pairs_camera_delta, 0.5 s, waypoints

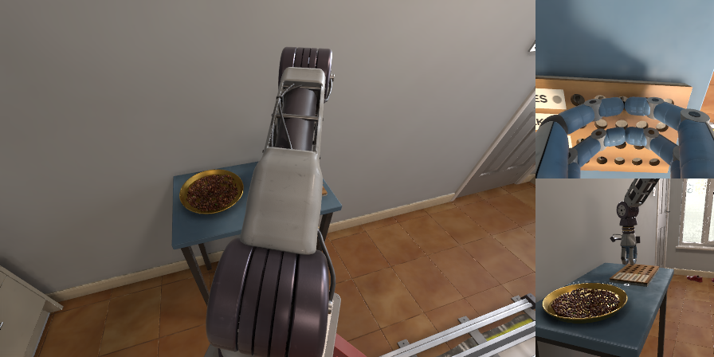R 135 -19 1031, 2 77 63, 93 -24 26, 0, tips 18 -8 131, 18 8 130, -18 6 130, -18 -6 130. Head -69 42. Camera 707, 0 -75 -66

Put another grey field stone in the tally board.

position x=+26 y=+17 z=+11 rotation rx=+0.0 ry=+10.0 rz=+8.6 grip=-1 thumb thumb_x=+0 thumb_y=+2 thumb_z=-2 index index_x=+0 index_y=-3 index_z=-2 middle middle_x=+0 middle_y=-4 middle_z=-2 ring ring_x=+0 ring_y=+3 ring_z=-1
